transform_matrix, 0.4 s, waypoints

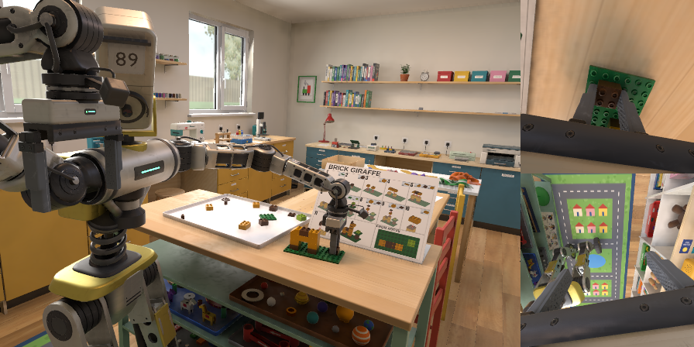R 279 -373 382, 0 0 -100, 0 -100 0, 110. L 543 407 25, 0 0 -100, -10 -99 0, 31. Base. Camera 657 -726 514, -32 92 -21, 94 33 4
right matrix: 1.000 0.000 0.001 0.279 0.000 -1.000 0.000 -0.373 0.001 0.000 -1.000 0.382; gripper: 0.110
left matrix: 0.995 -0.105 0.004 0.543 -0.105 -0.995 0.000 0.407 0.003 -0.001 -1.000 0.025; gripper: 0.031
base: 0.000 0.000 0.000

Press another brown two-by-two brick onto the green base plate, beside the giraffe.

right matrix: 1.000 0.000 0.000 0.279 0.000 -1.000 0.000 -0.374 0.000 0.000 -1.000 0.383
left matrix: 0.995 -0.101 0.004 0.543 -0.101 -0.995 0.002 0.407 0.004 -0.002 -1.000 0.025; gripper: 0.045
